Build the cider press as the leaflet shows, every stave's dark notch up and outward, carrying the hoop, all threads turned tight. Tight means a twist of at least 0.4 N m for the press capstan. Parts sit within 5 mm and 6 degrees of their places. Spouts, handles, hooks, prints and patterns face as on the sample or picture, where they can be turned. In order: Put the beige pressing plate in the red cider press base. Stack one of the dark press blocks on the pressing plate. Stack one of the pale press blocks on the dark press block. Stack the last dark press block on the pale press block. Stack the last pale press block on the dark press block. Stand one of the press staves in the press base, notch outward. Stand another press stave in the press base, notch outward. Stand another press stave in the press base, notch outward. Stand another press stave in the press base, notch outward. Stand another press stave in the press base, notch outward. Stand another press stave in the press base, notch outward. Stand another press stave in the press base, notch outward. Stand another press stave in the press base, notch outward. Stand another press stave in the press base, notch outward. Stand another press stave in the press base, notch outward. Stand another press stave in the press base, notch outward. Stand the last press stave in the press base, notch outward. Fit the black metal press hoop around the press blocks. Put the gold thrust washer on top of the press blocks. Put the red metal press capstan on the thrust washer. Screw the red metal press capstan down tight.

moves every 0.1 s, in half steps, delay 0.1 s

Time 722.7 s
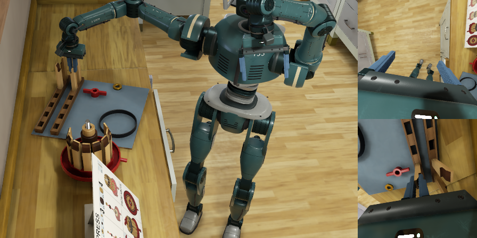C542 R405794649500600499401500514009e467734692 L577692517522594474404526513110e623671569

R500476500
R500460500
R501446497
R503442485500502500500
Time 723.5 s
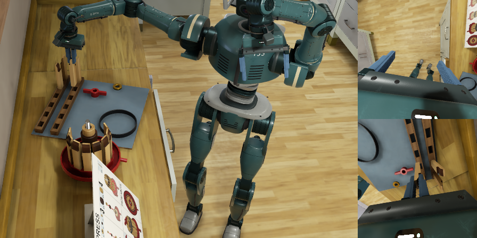C542 R406779643500600499401500517009e464733688 L577692517522594474404526513110e623671569

R518490381500512500500
R517492382500512500500
R518492381500512500500
R518492381500512500500
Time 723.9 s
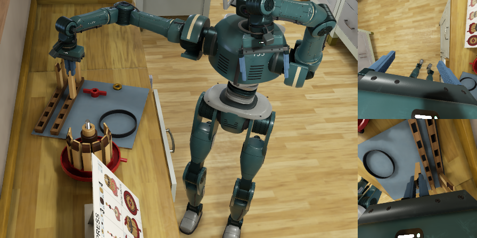C542 R410776616500600500403500526009e456736673 L577692517522594474404526513110e623671569

R519492382500512500500
R519492382498510501500e485506402 Le499500498
R518490381498510501500e490498399
R517490382498512501500
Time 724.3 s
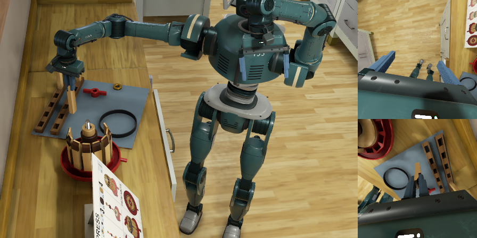C542 R415774590500600500406500534009e451739653 L577692517522594474404526513110e623671569

R519492382500512500500
R519492385500512500500
R519494389500510500500
R515496410498508501500
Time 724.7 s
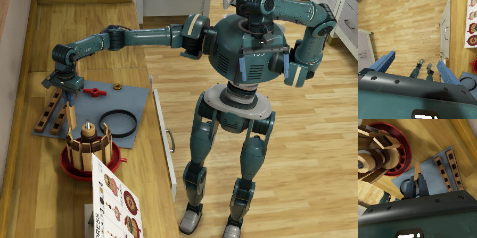C542 R419772564500600500410500543009e452738628 L577692517522594474404526513110e623670569

R511496436498506501500
R504496467
R501500490500502500500
hold
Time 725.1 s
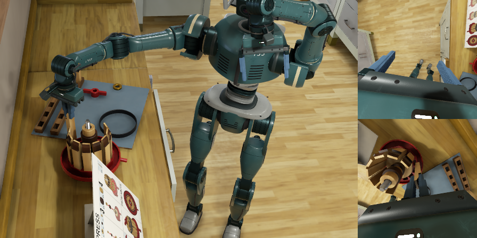C542 R421771550500600500412500547009e457735613 L578692517522594474404526513110e623670569

hold
hold
R506510494
R513520486
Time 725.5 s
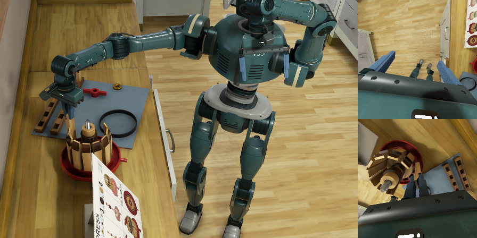C542 R421771550500600500412500547009e457735613 L577692517522594474404526513110e623670569

R513520486
R510514490
R504514495
R501520497
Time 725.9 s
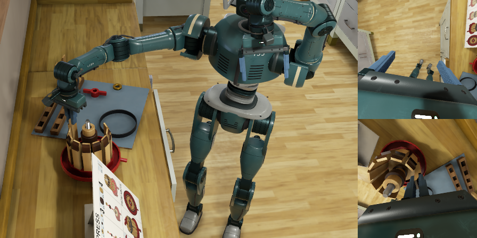C542 R424775547500600500412500547009e457737612 L577692517522594474404526513110e623670569

R498522501
R500520500
R500512500
hold
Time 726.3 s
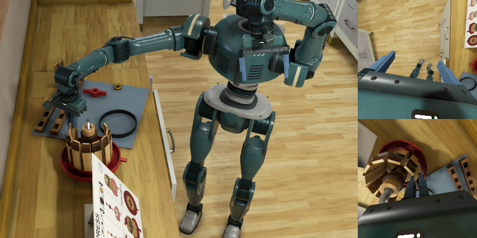C542 R423779547500600500412500547009e457739612 L577692517522594474404526513110e623670569

hold
hold
R500514500
R500524500
R500520500
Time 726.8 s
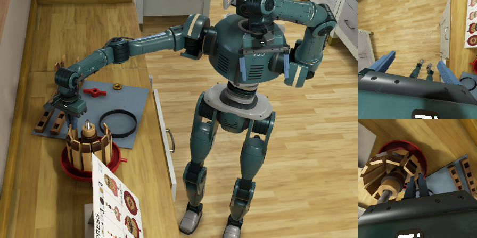C542 R424782547500600500412500547009e457740613 L578692517522594474404526513110e623670569

hold
hold
hold
R500504500500500500515
hold
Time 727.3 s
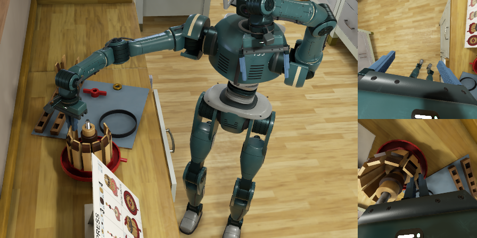C542 R424782547500600500412500547009e457741613 L578692517522594474404526513110e623670569

hold
hold
hold
hold
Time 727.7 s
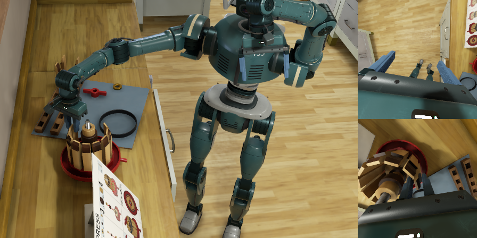C542 R424783547500600500412500547024e457741613 L578692517522594474404526513110e623670569

hold
hold
R500490500
R500476500
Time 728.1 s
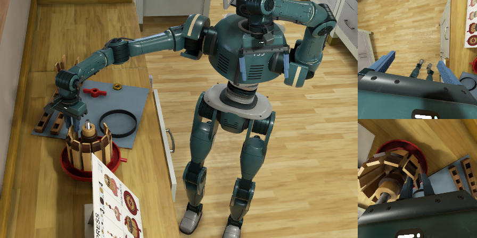C542 R424783547500600500412500547024e457741613 L577692517522594474404526513110e623670569

R500458500
R499446503500502500500
R495448515500510500500
R489458532500522500500
